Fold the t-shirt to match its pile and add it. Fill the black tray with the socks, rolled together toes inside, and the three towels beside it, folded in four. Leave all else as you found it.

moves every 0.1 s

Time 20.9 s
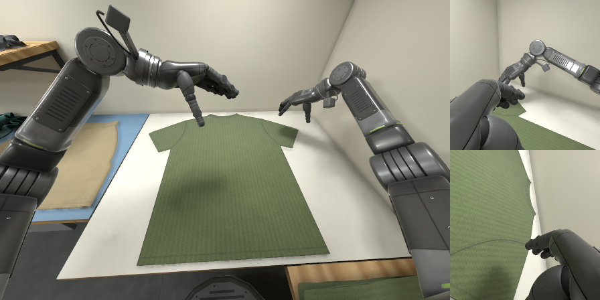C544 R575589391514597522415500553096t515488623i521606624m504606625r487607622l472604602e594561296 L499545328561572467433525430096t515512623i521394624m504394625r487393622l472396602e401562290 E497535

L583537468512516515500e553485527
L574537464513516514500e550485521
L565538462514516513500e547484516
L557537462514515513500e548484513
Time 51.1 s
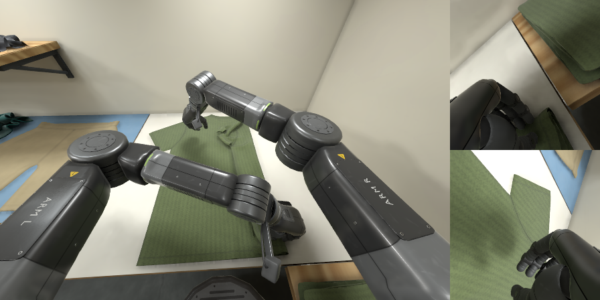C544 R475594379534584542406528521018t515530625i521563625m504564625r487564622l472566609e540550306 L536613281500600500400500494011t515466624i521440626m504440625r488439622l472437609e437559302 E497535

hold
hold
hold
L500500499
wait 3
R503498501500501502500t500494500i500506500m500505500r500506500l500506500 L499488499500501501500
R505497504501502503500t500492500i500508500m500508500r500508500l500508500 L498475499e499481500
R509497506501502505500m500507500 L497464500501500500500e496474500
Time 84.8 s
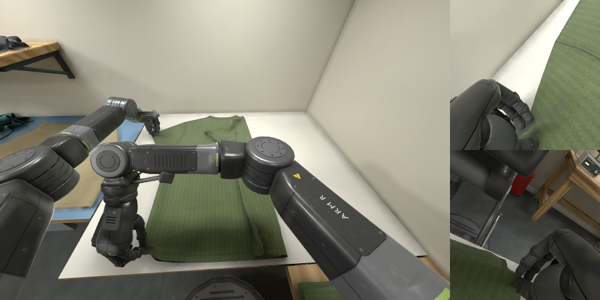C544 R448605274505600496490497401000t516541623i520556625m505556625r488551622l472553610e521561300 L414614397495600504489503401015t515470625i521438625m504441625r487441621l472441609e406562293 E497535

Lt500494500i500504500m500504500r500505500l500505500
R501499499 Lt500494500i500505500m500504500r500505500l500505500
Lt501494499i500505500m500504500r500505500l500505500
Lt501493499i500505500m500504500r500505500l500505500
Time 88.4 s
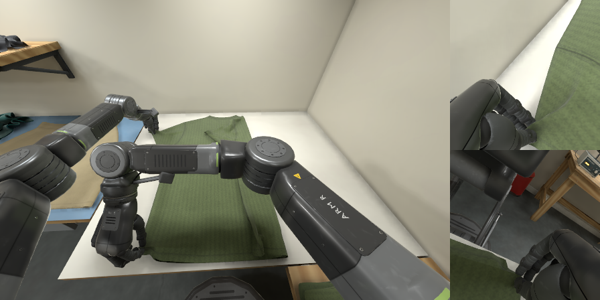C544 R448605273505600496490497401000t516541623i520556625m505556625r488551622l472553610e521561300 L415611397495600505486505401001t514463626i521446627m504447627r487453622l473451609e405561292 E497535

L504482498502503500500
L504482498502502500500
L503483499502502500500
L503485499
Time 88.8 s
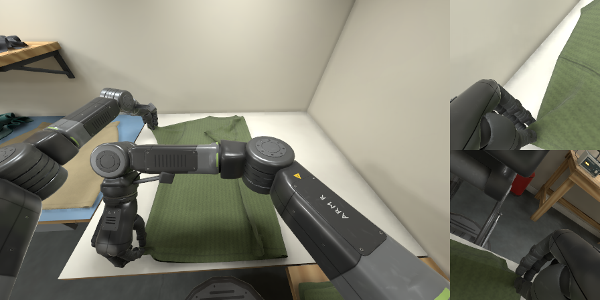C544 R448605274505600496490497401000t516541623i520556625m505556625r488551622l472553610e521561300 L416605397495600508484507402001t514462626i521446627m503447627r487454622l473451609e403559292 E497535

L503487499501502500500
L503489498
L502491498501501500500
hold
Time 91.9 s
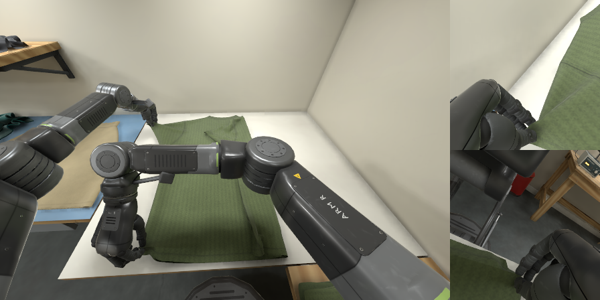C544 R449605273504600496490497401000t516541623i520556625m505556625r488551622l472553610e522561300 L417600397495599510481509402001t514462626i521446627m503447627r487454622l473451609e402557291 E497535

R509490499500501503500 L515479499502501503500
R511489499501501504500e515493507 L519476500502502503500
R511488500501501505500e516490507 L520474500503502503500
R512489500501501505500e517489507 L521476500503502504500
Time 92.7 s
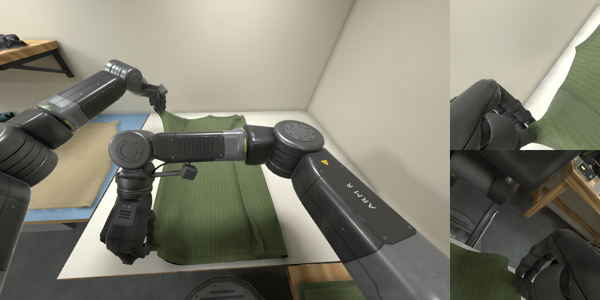C544 R456598273492600499489498401000t516541623i520556625m505556625r488551622l472553610e535554305 L431583397487598517475513404001t514462626i521446627m503447627r487454622l473451609e405548293 E497535

R514493500501501504500 L526484500503503503500
R514493500500500504500e518507503 L526485500503503503500
R514494500500500504500e517508503 L528485500503502503500
R515494500501500504500 L529485500504502503500
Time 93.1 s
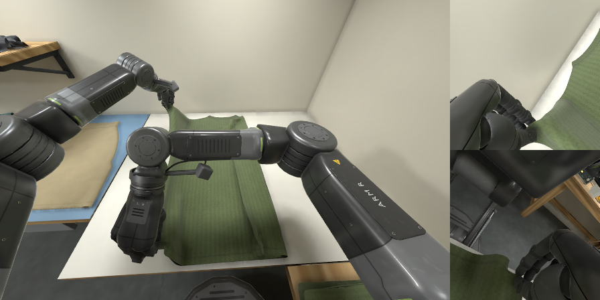C544 R461596274486599500489498401000t516541623i520556625m505556625r488551622l472553610e542556306 L441578398484596522471516406001t514462626i521446627m503447627r487454622l473451609e409545294 E497535

R515494500501500504500 L530486499504503503500
R515494500501500505500 L530486500504503504500
R515495499501500504500 L530487500503502504500
R516496500501500504500 L530489500503502503500
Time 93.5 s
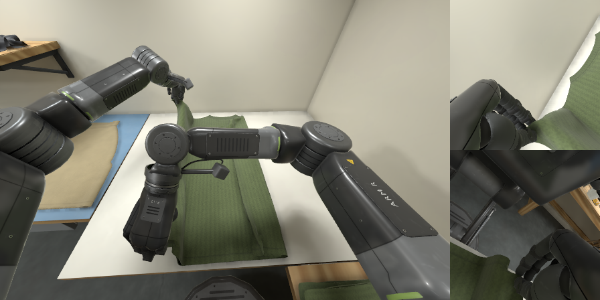C544 R466593274480598501488499401000t516541623i520556625m505556625r488551622l472553610e550556307 L453573399480594527467519408001t515462626i521446627m503447627r487454622l473451609e414543296 E497535

R516496500501500504500 L530491500503502503500
R515497500501500504500 L530493500503503503500e518495505
R515497499501500504500 L530495500503503503500e519494505
R515499499500500505500 L529497500504503503500
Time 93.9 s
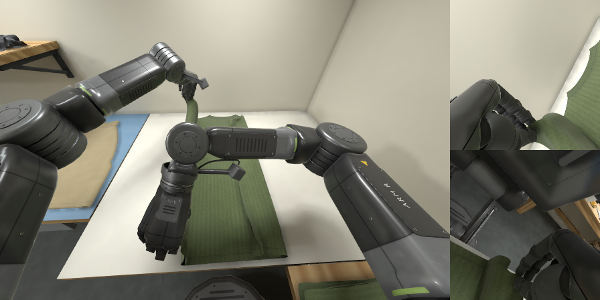C544 R471592274476597503488500401000t516541623i520556625m505556625r488551622l472553610e558557307 L463570399477592531463521409001t515462626i521446627m503447627r487454622l473451609e421541298 E497535

R515500500500500505500 L529499500504502503500
R515501500501500504500 L530502500504502503500
R515501500501500504500e521503497 L530505500504503502500
R516501500500500504500 L530507500504503502500
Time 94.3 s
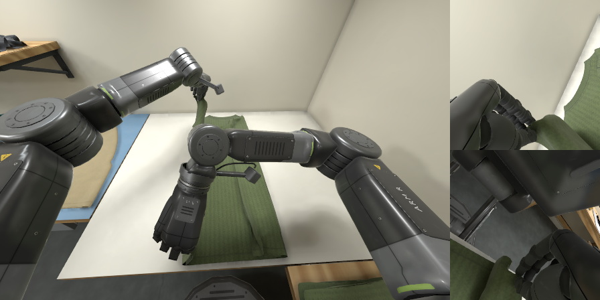C544 R477593275469595504488500401000t516541623i520556625m505556625r488551622l472553610e566560306 L476571400475589537459525412001t515462626i521446627m503447627r487454622l473451609e428541300 E497535

R516502500500500504500 L529508500504502503500
R515503500500500504500 L530510500503502503500
R515504500501500504500 L529512500503503502500
R514505500501500504500 L528513499504503502500
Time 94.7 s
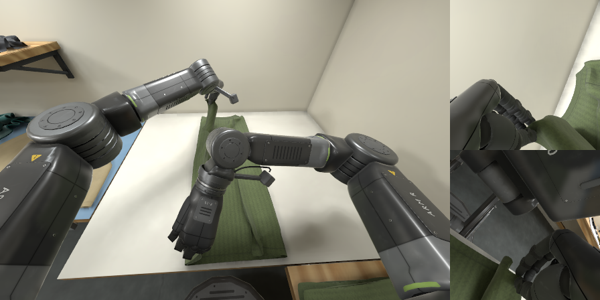C544 R483594275463593504488500401000t516541623i520556625m505556625r488551622l472553610e574563304 L487575401473587542455527415001t515462626i521446627m503447627r487454622l473451609e436544301 E497535

R514505500501500505500 L527513499504503503500
R513505500500500505500 L526513499504502503500e522506501
R513505500500500504500 L525514500504502502500e522507501
R511505500501500504500 L523515500504502502500e520508500
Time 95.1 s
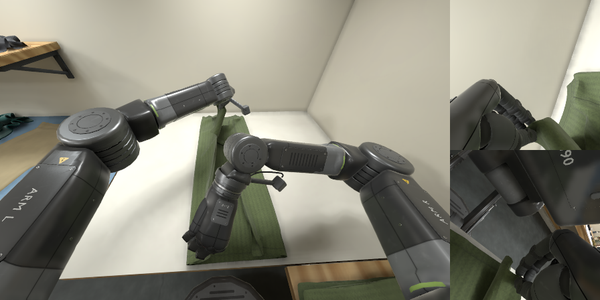C544 R488596276458590505488499401000t516541623i520556625m505556625r488551622l472553610e583567301 L496581401471584546452529417001t515462626i521446627m503447627r487454622l473451609e444547302 E497535

R510506500501500504500 L521516500504503502500e519512500
R510507500501500504500 L519516499504502502500e518516500
R510509500500500504500 L518518499503502501500e517520499
R509511500500500504500 L517520499503501501500
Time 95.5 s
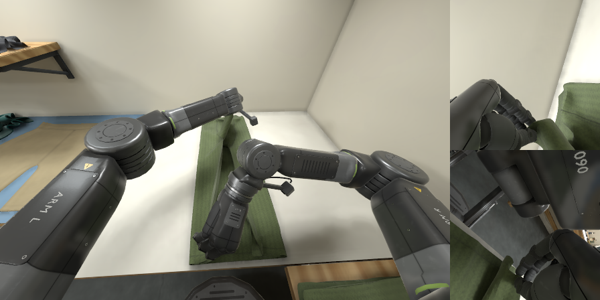C544 R492599276452588506488500401000t516541623i520556625m505556625r488551622l472553610e590570297 L505587401471581552449532421001t515462626i522446627m503447627r487454622l473451609e450553302 E497535

R509513500500500504500 L516522500504501501500
R508514499501500504500 L517524499504502501500
R508515499501500505500 L515525499503502501500
R507515500501500505500 L513525499503502501500
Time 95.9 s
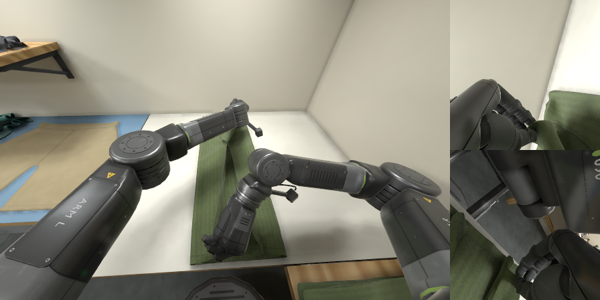C544 R496605276446584506488500401000t516541623i520556625m505556625r488551622l472553610e596575292 L513598402471578556446535423001t515462626i522446627m503447627r487454622l473451609e457559301 E497535

R506514500e513507489 L511524499503501501500e518522494
R505512499501500503500e510505491 L509521499503501501500
R503510499e508505493 L506516499
R502507499500499502500e505505495 L504511499502501500500
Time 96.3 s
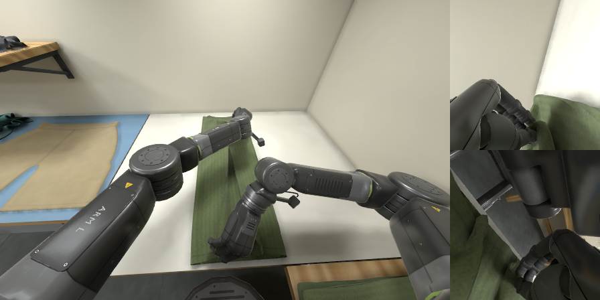C544 R498610276443582507488500401000t516541623i520556625m505556625r488551622l472553610e600578288 L516606402471575559445536425001t515462626i522446627m503447627r487454622l473451609e463566299 E497535

L501505498
L500501498
hold
hold
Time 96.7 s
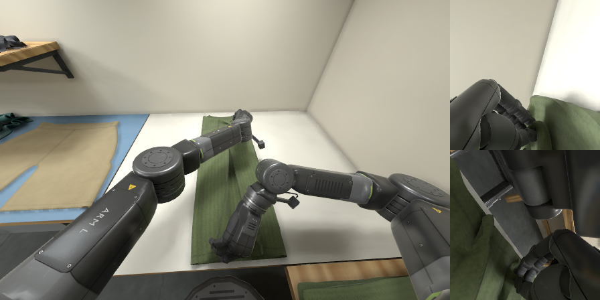C544 R498611276442581506489500401000t516541623i520556625m505556625r488551622l472553610e600578288 L517608402471575560444537426001t515462626i522446627m503447627r487454622l473451609e464567298 E497535

hold
L499499499
R498500499
hold
R498499499
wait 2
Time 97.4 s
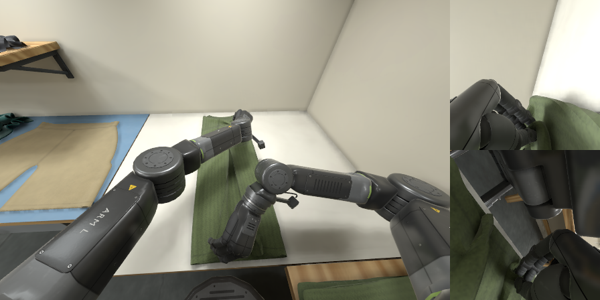C544 R498611276442581506489500401000t516541623i520556625m505556625r488551622l472553610e600578288 L517609402471575560444537426001t515462626i522446627m503447627r487454622l473451609e464567298 E497535

hold
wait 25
R496496499500501499500 L495492499499499500500
R493492499500501497500 L490485498498499499500
R488488498500500495500 L484477498497499498500
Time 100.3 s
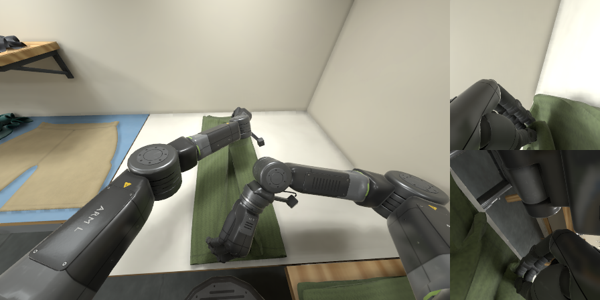C544 R496610276444582507488500401000t516541623i520556625m505556625r488551622l472553610e598578290 L515605402471576558445536425001t515462626i522446627m503447627r487454622l473451609e462566299 E497535

R486486498500500494500 L480474498497499498500
R485486498500500494500 L478471499496499498500
R486486498500500494500 L478472498496499498500
R485486498499500494500 L477473498496499498500
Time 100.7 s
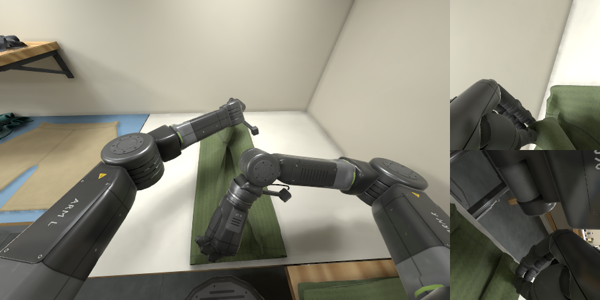C544 R491604276451587506488500401000t516541623i520556625m505556625r488551622l472553610e590574296 L507595401472580554447534422001t515462626i522446627m503447627r487454622l473451609e452560301 E497535

R485487498499500494500 L476476498496498498500
R485489499499500494500 L475477498496498498500
R485491498500500494500 L475479498496499497500e479486501
R485492498500501494500 L474480498496499497500
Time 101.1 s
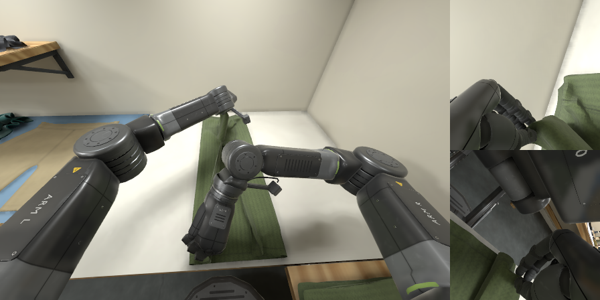C544 R486601276457590505488500401000t516541623i520556625m505556625r488551622l472553610e581569301 L499588401474583549449532420001t515462626i522446627m503447627r487454622l473451609e443555302 E497535

R485492498500501494500 L473481498496498498500
R486493498500500495500 L472482497495497498500
R486493498500500495500 L471482497496497498500
R486494498499500495500e479489506 L469483498496498497500
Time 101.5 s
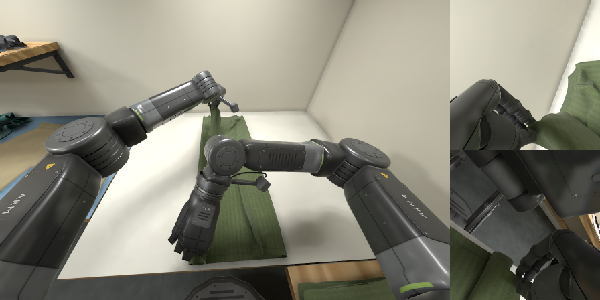C544 R480599275465594505488501401000t516541623i520556625m505556625r488551622l472553610e572566304 L487580400475587543453528416001t515462626i522446627m503447627r487454622l473451609e434551302 E497535

R485494498499500495500 L469484498496498498500
R485494498500500495500 L469485498496497498500
R486495498500500495500 L469488497496497498500
R486496498500500495500 L468490497495497498500
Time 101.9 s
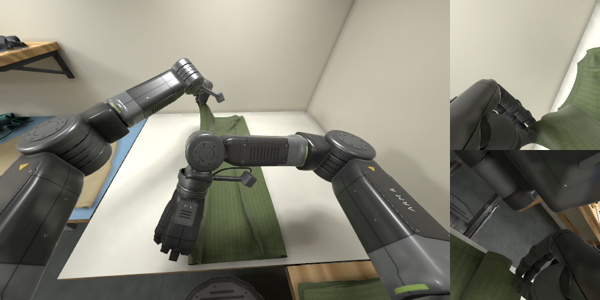C544 R475597275472596504488501401000t516541623i520556625m505556625r488551622l472553610e563562306 L474576400476590537457525413001t515462626i522446627m503447627r487454622l473451609e427549301 E497535

R485497498499500496500 L468493498496498498500
R482498498500500496500 L467496498496498497500e481497494
R480500498500500496500 L464500497496497497500
R479502498500500496500 L463502497496496497500
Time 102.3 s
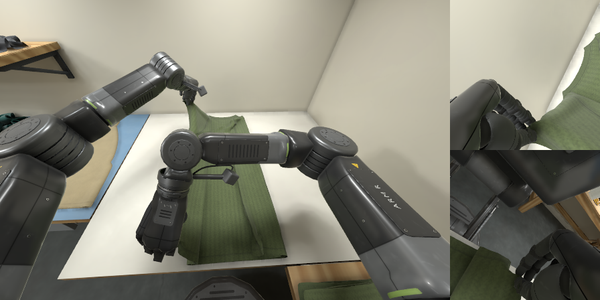C544 R469597275477597503488501401000t516541623i520556625m505556625r488551622l472553610e554560307 L463575399478592532460522411001t515462626i522446627m503447627r487454622l473451609e419548299 E497535

R480503498499500496500 L466505497497497497500
R487502499 L478504498498498498500
R496502499 L493503498
R507502499501500502500 L512502499501501502500
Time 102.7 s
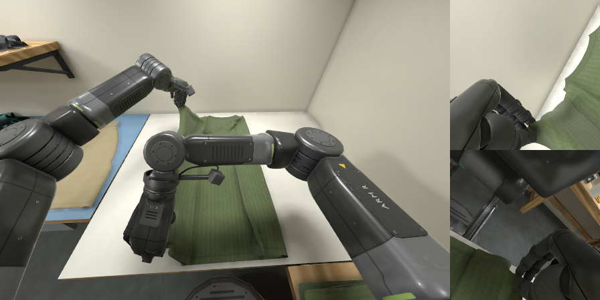C544 R464598275481598502488500401000t516541623i520556625m505556625r488551622l472553610e547560307 L453577399480594528464520409001t515462626i522446627m503447627r487454622l473451609e414549297 E497535

R514501500501500504500e518502501 L527502500503503504500
R519501500501500505500e525503501 L538502500504504504500
R521501500501500505500e528505500 L540501501505504504500
R521502500500500505500e527508499 L539503500505503503500
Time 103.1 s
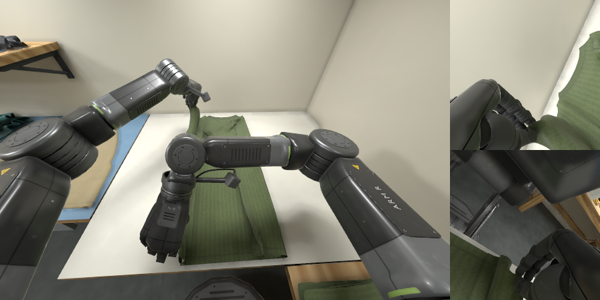C544 R469599275476597504488501401000t516541623i520556625m505556625r488551622l472553610e555561307 L465578399477591534459522412001t515462626i521446627m503447627r487454622l473451609e420550299 E497535

R518502500500500505500e526507498 L537503500505503503500
R516504500500500505500 L534506500505503503500
R515504499501500505500 L532508500505502503500
R514505499501500505500 L530513500504502503500
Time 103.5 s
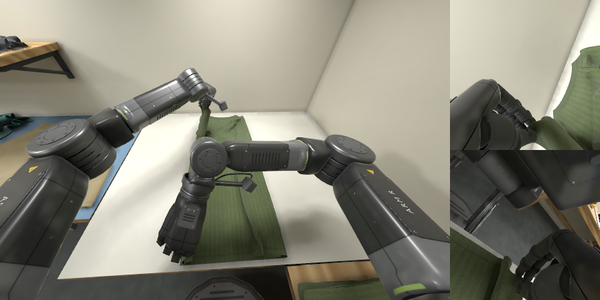C544 R476601275468595504488500401000t516541623i520556625m505556625r488551622l472553610e565564306 L480582400474588541454527415001t515462626i522446627m503447627r487454622l473451609e428552301 E497535

R513505499501500505500 L530515500505502503500e521506504
R512506500500500504500 L529518500505502503500
R512507499500500504500 L528518500505502503500
R511507500501500505500 L526519500504502503500
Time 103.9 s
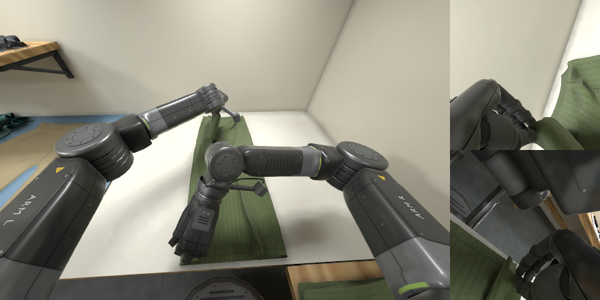C544 R481604275462592505488500401000t516541623i520556625m505556625r488551622l472553610e573568304 L491589401472584547451530418001t515462626i522446627m503447627r487454622l473451609e436555302 E497535

R510508499501500505500 L523519499504501503500
R509508500501500505500 L521521499504501502500
R508509499500500504500 L520522499504501501500
R508510500500500504500 L518525500503501501500
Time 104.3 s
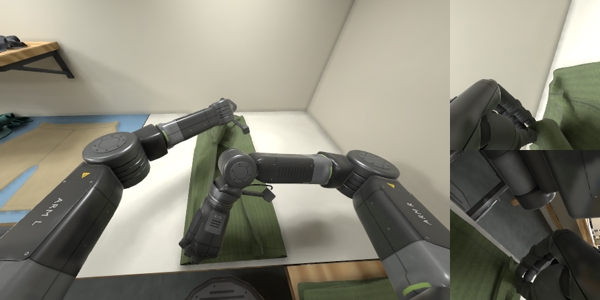C544 R484607275456590506488500401000t516541623i520556625m505556625r488551622l472553610e580572301 L500598401470580551449532420001t515462626i522446627m503447627r487454622l473451609e443560302 E497535

R508511499500500504500 L516526500503501501500
R507510499501500504500 L514525499503502501500
R505508499501500503500 L511521499
R503507500501500502500 L507516499502501501500
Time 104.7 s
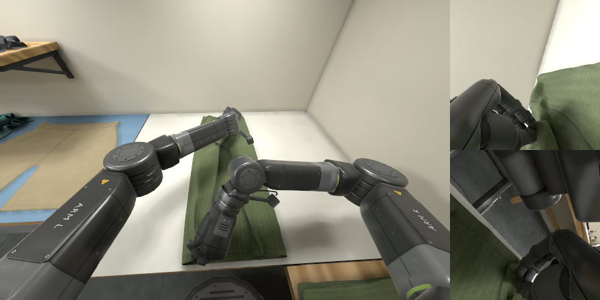C544 R486611275451587506488500401000t516541623i520556625m505556625r488551622l472553610e585576298 L505607401470579554447534422001t515462626i522446627m503447627r487454622l473451609e450566301 E497535

R501505500500500502500 L505512499
R500502499 L502506499
R500500499
hold
hold
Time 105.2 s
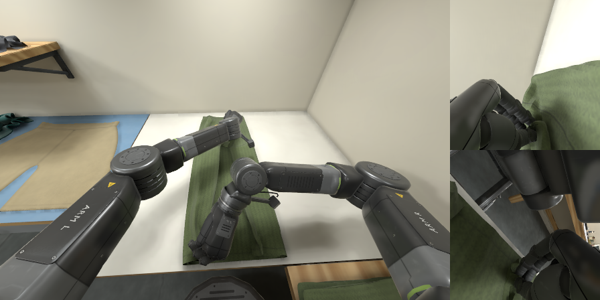C544 R487612276450586506488500401000t516541623i520556625m505556625r488551622l472553610e586577297 L506610401470578555447534423001t515462626i522446627m503447627r487454622l473451609e452568300 E497535

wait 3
L498499499
hold
L498499499
hold
hold
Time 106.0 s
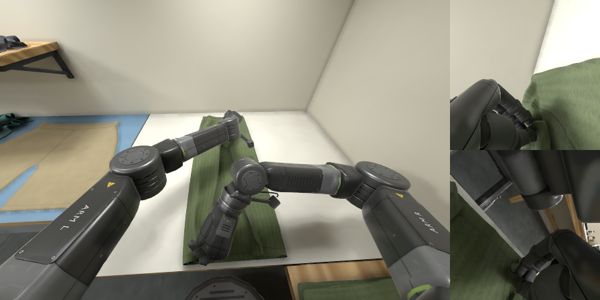C544 R487612276450586506488500401000t516541623i520556625m505556625r488551622l472553610e586577297 L506610402470578555447534423001t515462626i522446627m503447627r487454622l473451609e452568300 E497535

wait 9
Rt501508497i500493498m500499499r500501500l500501500 Lt502479492i499513495m501507496r500498500l499499500
Rt500500499i500500499m500503500r500506500l500506500 Lt501490496i499504498m501500497r500492500l499494501
Rt500491501i501507500m499508501r500511500l499513500 Lt500505498i499492499m500490498r499485501l499485501
Rt499487502i501510500m499510501r500514500l501510500 Lt500511499i499491499m500488498r500484501l500483500
Rt500487502i500510501r500508500l501508500 Lt500513499i500487499m500488499r501491499l501490500
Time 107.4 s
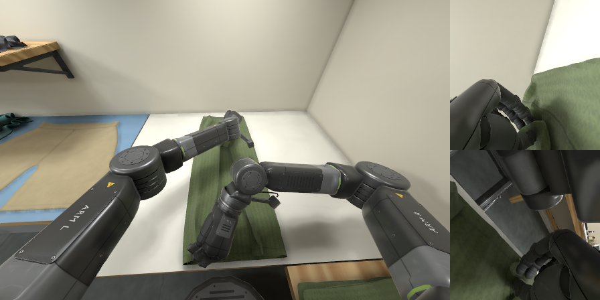C544 R487612276450586506488500401013t515534623i521561625m504563625r488561622l472563610e586577297 L506610402470578555447534423010t515465624i521441626m504439625r487440622l472438610e452568300 E497535

Rt500493501i500505501m500504500r500506500l500506500 Lt500509500i500492499m500494500r501493499l501493499
Ri500503500r500502500 Lt500503500i500497500
Ri500501500
Ri500501500 Lm500501500
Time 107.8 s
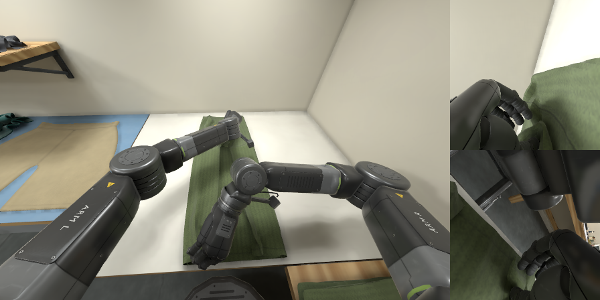C544 R487612276450586506488500401024t515527624i521567625m504567625r488567622l472569610e586577297 L506610401470578555447534423024t515473624i521434626m504433625r488433621l473431609e452568300 E497535

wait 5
R499498499 L499497499
R499495499 L499494499
R499490499e499492503 L499489499e500491501
R499485499 L499484499
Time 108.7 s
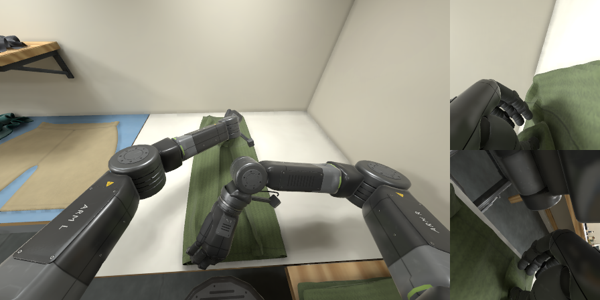C544 R487611276450586506488500401025t515527624i521567625m504567625r488567622l472569610e586576297 L506609402470578555447534423024t515473624i521434626m504434625r488433621l473431609e451567301 E497535

R499479499i500499500 L499478499
R499475499 L499475498
R499477499 L499476498
R500486498 L499485499
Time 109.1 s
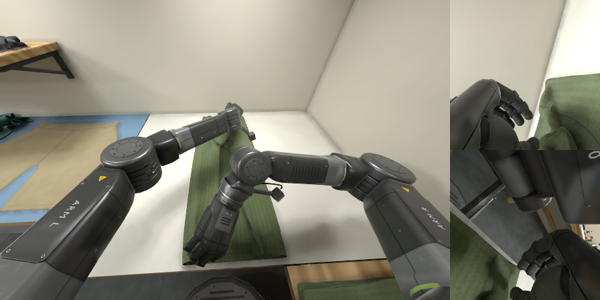C544 R487602276450586506488500401024t515527624i521566625m504567625r488567622l472569610e585572299 L506600401470578555446534423024t515473624i521434626m504434625r488433621l473431609e450562302 E497535

hold
hold
hold
hold
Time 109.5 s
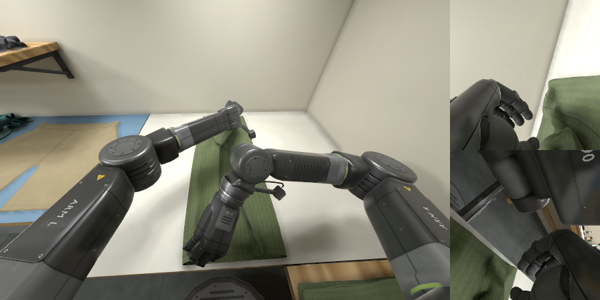C544 R487601275450586506488500401024t515527624i521566625m504567625r488567622l472569610e585571299 L506599402470578555447534423024t515473624i521434626m504434625r488433621l473431609e450562302 E497535

R501497502500503499500t500498500i500503500m500502500r500503500l500502500 L495496496499500500500t500502500i500498500m500497500r500497500l500498500
R504494505499506497500t500493500i500507500m500507500r500507500l500507500 L490492494498500499500t500507500i500493500m500493500r500493500l500493500
R507490508498510496500i500507500 L484488491497500498500
R509488510498512495500 L481487489496500497500
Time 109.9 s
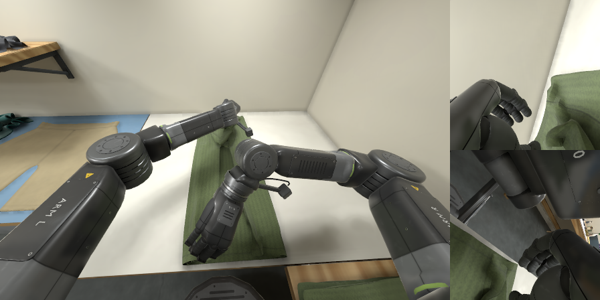C544 R489599278454588509478499402037t515521624i521572625m504573625r488573622l472575610e587569298 L502596399471580553447533422036t515479624i521427626m504428625r488427621l473425609e445560302 E497535

R511487511498514494500e514484497 L480487488496500497500
R511487512497514494500e513483496 L481487489496500497500
R511488512497514494500 L481487489496501497500
R511488513498514494500 L482487490496501497500
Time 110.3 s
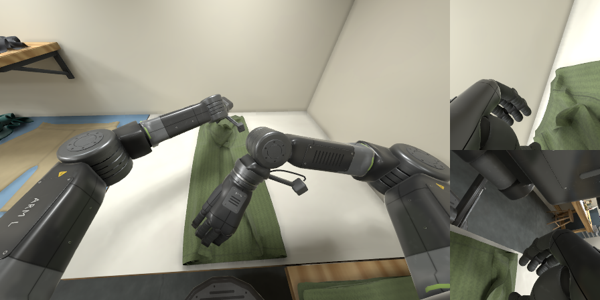C544 R494594284464592514460498409038t515520624i521573625m504574625r488574622l472576610e593563297 L494592395475584549448531421038t515480624i521427626m504427625r488426621l473424609e434558302 E497535

R511489513498514494500 L482489490495500498500
R511490514498514494500 L483489490495500498500e482491498
R511491514497514494500 L485489490496500497500e482491497
R511491514497514494500 L485490491496500497500
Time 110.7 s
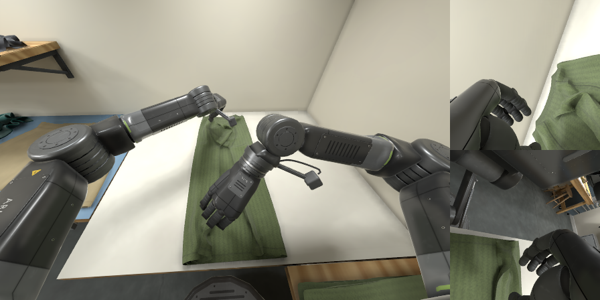C544 R499591289473595516444499417038t515520624i521573625m504574625r488574622l472576610e597559295 L489588392478587544449528419038t515480624i521427626m504427625r488426621l473424609e425555301 E497535

R511491514497513495500 L486492492496500497500
R512493515498514496500 L487493492496500497500
R512493516497514497500 L488493492496500498500
R513494517497515499500 L488493493496500498500
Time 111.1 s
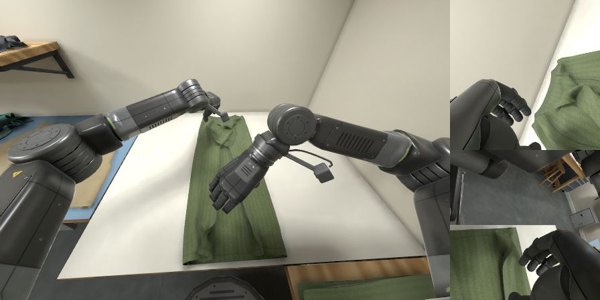C544 R505588296483597516428499431038t515520624i521573625m504574625r488574622l472576610e601556292 L483585388481590539450525417038t515480624i521427626m504427625r488426621l473424609e420553299 E497535

R513494517496514499500 L489494493497500498500
R513494518496515499500e514495490 L489494493497499498500
R513493518496515499500 L490494493497499498500
R513494518497515500500 L490494493496499498500
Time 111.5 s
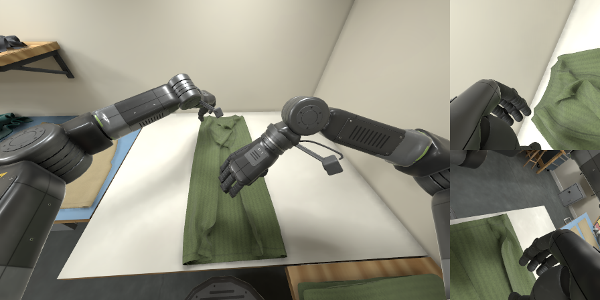C544 R511586303487598514415496448038t515520624i521573625m504574625r488574622l472576610e606554288 L479583386483592535451523416038t515480624i521427626m504427625r488426621l473424609e416552298 E497535

R514495519497514500500 L490495493497500498500
R514495519496514499500 L490495494497500498500
R514495520496514499500 L490495494497499497500
R513495520496515499500 L492495494497499497500
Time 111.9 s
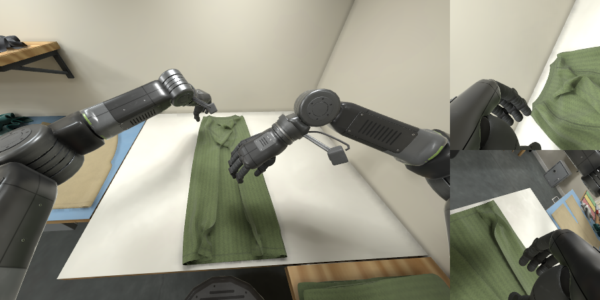C544 R516584311489599511406494465038t515520624i521573625m504574625r488574622l472576610e610553285 L476582384486594531452521415038t515480624i521427626m504427625r488426621l473424609e412552297 E497535

R513495520497515499500 L492495494497499498500
R513495520497515499500 L492495494496500498500
R513495521497515500500e505495495 L492495494496500498500
R513496522496515500500e504494496 L491496495497499498500
